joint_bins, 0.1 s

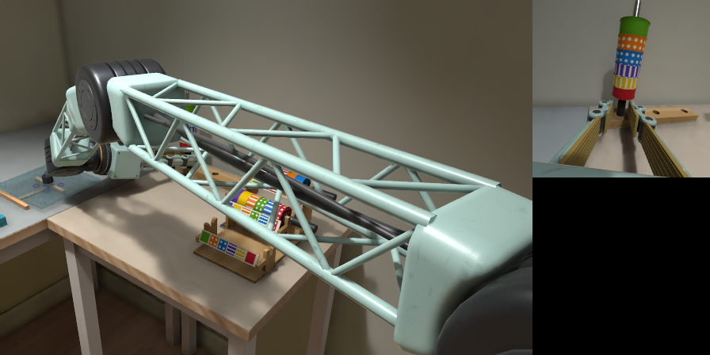R joints 17 89 38 -80 80 126, 946 -629 46, -26 -93 -24, -96 27 0, 34. Torso joints 182. Base. Camera 100 252 596, 48 -76 -44, -83 -56 7

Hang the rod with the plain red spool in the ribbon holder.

128 128 127 128 128 127 0 128 128 128 128
